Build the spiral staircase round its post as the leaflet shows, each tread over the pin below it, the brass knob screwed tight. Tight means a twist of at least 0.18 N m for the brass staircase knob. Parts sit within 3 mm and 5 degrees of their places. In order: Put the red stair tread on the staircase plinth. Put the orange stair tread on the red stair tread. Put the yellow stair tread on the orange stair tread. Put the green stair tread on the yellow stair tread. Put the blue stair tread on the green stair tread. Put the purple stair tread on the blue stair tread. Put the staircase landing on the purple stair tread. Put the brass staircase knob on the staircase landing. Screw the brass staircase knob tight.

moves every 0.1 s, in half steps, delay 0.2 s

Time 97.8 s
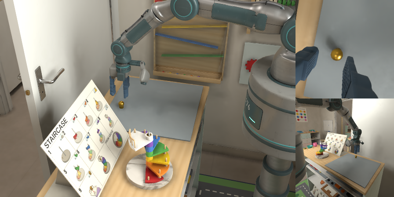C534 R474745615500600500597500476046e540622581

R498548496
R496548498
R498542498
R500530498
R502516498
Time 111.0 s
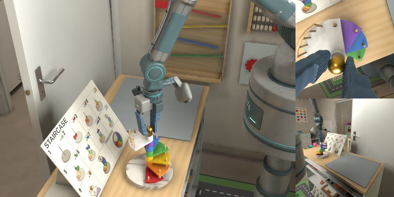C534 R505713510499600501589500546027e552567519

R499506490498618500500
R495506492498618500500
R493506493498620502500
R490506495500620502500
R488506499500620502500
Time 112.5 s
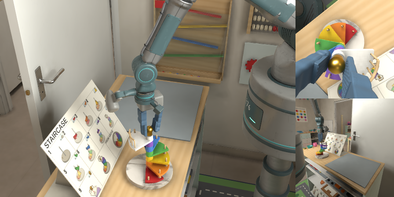C534 R499714507500600499404500472027e550570518

R509506517504620498500
R513506515502618498500
R513506511502610500500
R511506507502570500500
hold
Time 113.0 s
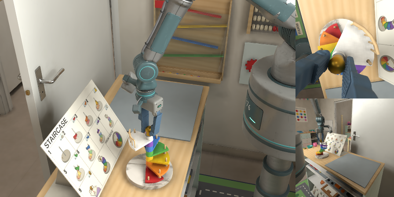C534 R500714511500600499432500574027e550569520

hold
R504506504
R504506504502502500518
hold
hold
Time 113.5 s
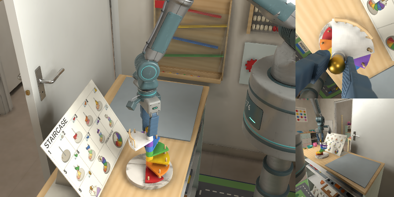C534 R501714511500600499458500591027e550569520

R502502500500500500500
R502500500500496500500
R496498504500476500500
R489496507500450500500
R488498501500418500500
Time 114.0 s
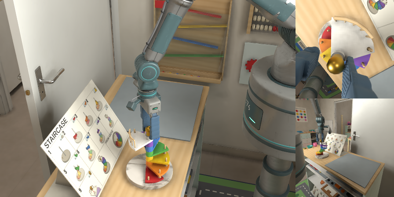C534 R501714512500600500455500589045e550569520

R489500491500394500500
R491502483500384500500
R496502480500384500500
R500500480498384500500
R504500480498382500500
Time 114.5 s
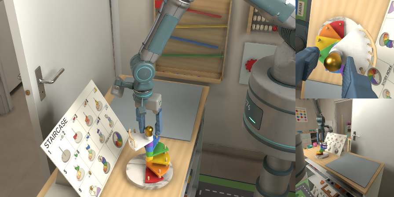C534 R497714510501600500402501522045e549570520

R509502483498382502500
R513502483498384502500
R517500487498384500500
R519500492500384500500
R520500496500384500500
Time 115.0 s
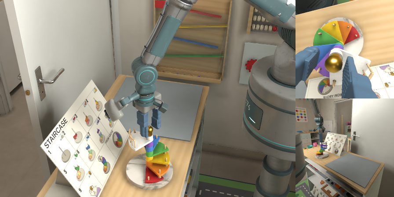C534 R499714505500600500447500415045e550570516

R520500498498382500500
R522502502498382498500
R521502508500384498500
R519500512500384500500
R517500515500384500500
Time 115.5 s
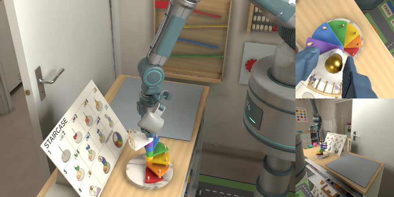C534 R504714504500600500543500409045e552568515

R513502517500384498500
R508502519500382498500
R504500520500382498500
R500500520500384500500
R494502520500384500500
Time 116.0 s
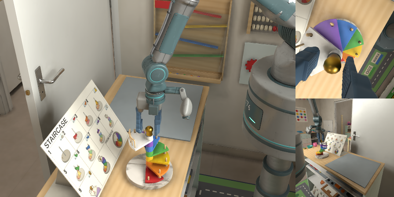C534 R507714509500600500600500498045e552567518

R491502517500382500500
R489500515500382500500
R487500511500388500500
R488502501500408500500
R491502493500434500460
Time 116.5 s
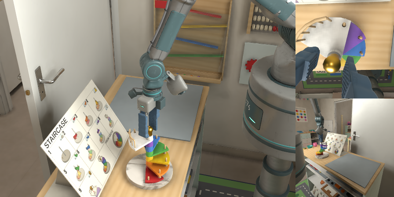C534 R504714513500600499546500589045e551567521

R495500492502466500460
R500502498502490502460
R504502500500500502469
R504502502
hold
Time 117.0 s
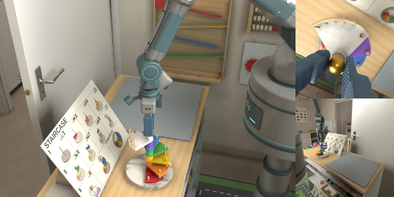C534 R502714512500600500507500600027e551568520

hold
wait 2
R510504501500550500500
R514506499500598500500
R514506495498618500500
R513506493498618500500
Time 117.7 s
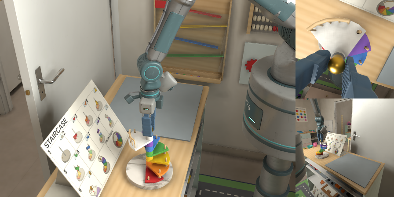C534 R503714512500600501531500595027e551568520

R511506491500618500500
R507506491498620500500
R505506488498620500500
R501506488498620500500
R499506490498620500500
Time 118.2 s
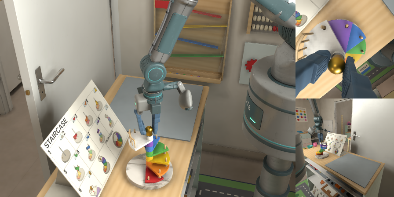C534 R505714509500600500599500515027e552567518

R495506492498618500500
R493506493500618500500
R490506495500620500500
R488506499500620502500
R488506501500620502500
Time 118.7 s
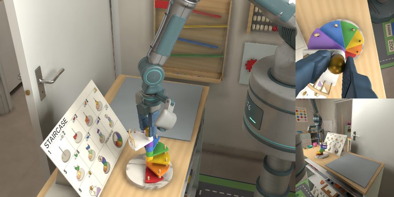C534 R504714506501600501557500418027e551568516

R488506505500620502500
R487506509502620502500
R489506511502618502500
R491506513502618502500
R495506516502620502500
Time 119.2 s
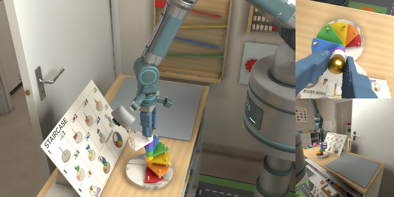C534 R501714505501600499451500413027e550570517

R497506518502620500500
R501506518502618500500
R502506518502618500500
R506506519502618500500
R509506517504618500500
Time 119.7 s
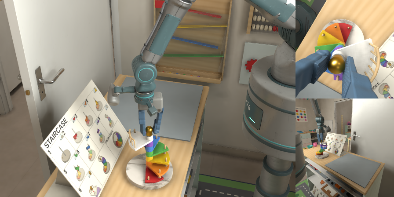C534 R499714508500600499400500505027e549570519

R513506515502620498500
R513506511502612498500
R511506509502570498500
hold
hold
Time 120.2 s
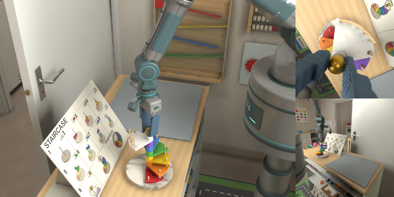C534 R500714511500600499454501589027e550569520

hold
R504506502502502500518
hold
hold
hold
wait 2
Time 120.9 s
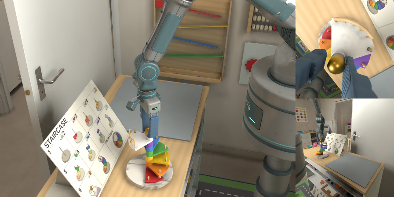C534 R501715512500600500458500591043e550569520

R500498504500486500500
R493498507500464500500
R488498505498434500500
R486500495498406500500
R489500487500388502500
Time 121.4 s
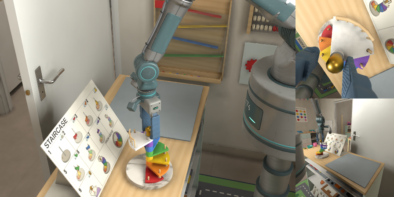C534 R500714512500600500447500585045e550570521

R494500481500382502500
R498500480500382500500
R502502480500384500500
R508502481498384500500
R511502483498384500500
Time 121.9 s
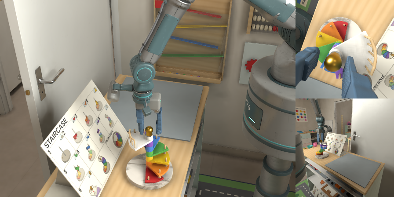C534 R497714509500600500400500499045e549571519

R515500485498384500500
R517500489498382500500
R521500494498382500500
R522502496498384500500
R520500500500384500500
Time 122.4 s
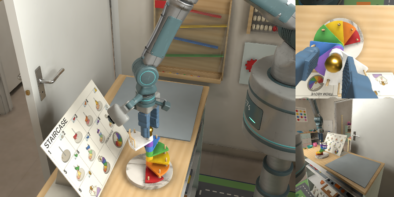C534 R500714504500600500457500410045e550570516

R522500506500384500500
R519500510498384500500
R519502514500382498500
R515502517500382498500
R510502519500384498500
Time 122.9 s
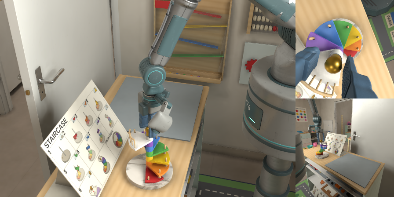C534 R505714505499600500561500421045e552568516

R506500521500384500500
R502500520500382500500
R498500520500382500500
R493502517500384500500
R489502515500384500500
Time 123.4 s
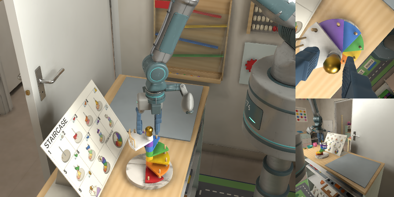C534 R507714510500600500598500520045e552567519

R487502513500382500500
R487500507500396500500
R488500497502420500500
R493502491502450500460
R499502494500480500460
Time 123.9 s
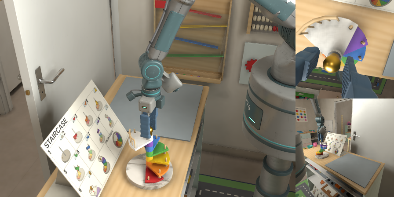C534 R504714513500600499529501596045e551568521

R502502498500496502460
R502500500500502502460
R502500502500502500473
R504500502
hold
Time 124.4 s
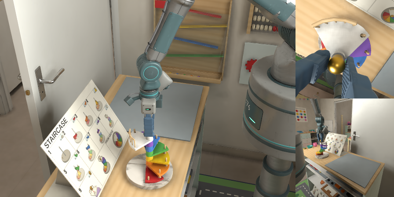C534 R502714512500600500506500600027e550568520

hold
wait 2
R508502501500550500500
R514504499500598500500
R514506495500616500500
R513506493500618500500
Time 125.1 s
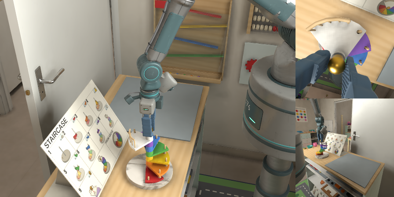C534 R503714512500600500531500595027e551568520

R511506491500618500500
R507506491500618500500
R505506490498618500500
R501506490498620500500
R499506490500620500500
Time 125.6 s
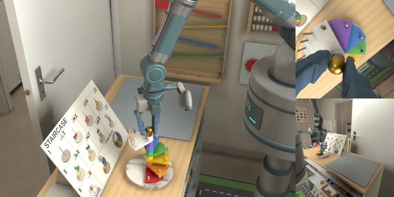C534 R505714509500600501599500515027e551568518

R495506492500618500500
R493506493500618502500
R490506495500618502500
R490506499500618502500
R488506501500618502500
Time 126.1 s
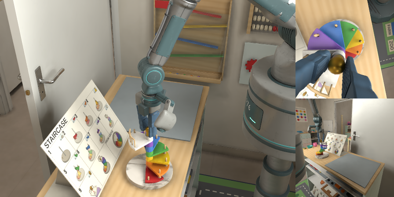C534 R504714506501600501557500418027e551569516

R488506505500620502500
R489506509500620502500
R491506511502618502500
R493506513502618502500
R495506516502618500500
